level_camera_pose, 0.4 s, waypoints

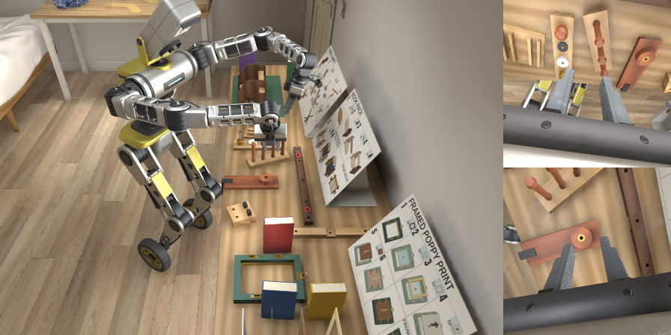R 73 875 1148, 8 93 35, 100 -6 -7, 34. L 143 836 1350, -29 96 -5, -8 -8 -99, 34. Base. Camera 1068, 0 65 76, 100 0 0
R518719537508593535600494493034 L536709587471596495492492401034 B500500500

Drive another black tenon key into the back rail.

L536709587472596494493492401034 B498500395
